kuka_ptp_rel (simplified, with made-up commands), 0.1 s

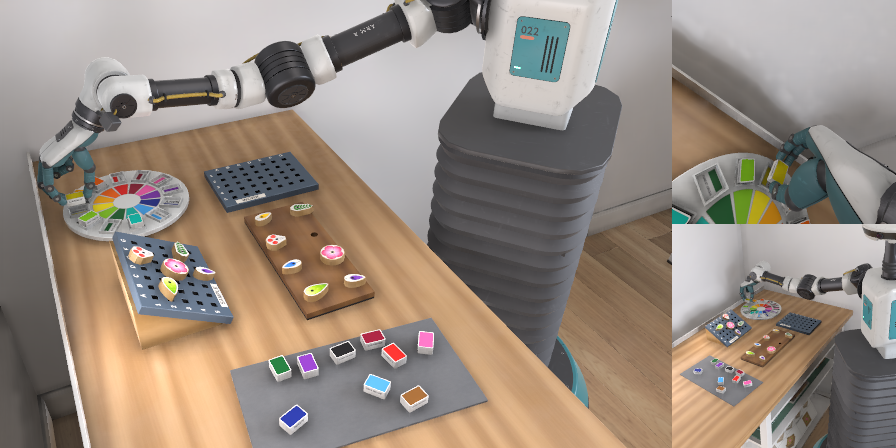R joints 51 50 41 29 -61 6, 504 -731 54, 0 1 -100, 76 -65 0, 28, tips 15 25 125, 24 68 125, 6 69 125, -10 42 59, -22 41 53. Torso joints 274. Base. Camera 1202 119 703, -74 -33 -58, -42 91 1

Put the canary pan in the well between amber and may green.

PTP_REL {A1 0.08, A2 -0.21, A3 -0.61, A4 -0.08, A5 0.55, A6 -0.19}
GRIP(13.1)
SET_ring({ring_x 0.0, ring_y -1.0, ring_z 0.3})
